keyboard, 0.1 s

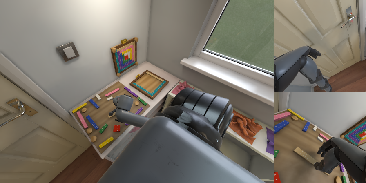R -128 631 365, 1 100 0, -53 0 85, 29, tips 17 24 124, 26 69 124, 6 70 125, -13 40 67. L -643 404 -155, 0 100 0, 77 0 -64, 96, tips 17 13 122, 29 -106 123, 6 -107 125, -18 -107 121. Base. Head -50 51. Camera 693, 0 78 63, 100 0 0

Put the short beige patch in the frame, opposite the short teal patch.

R> f1
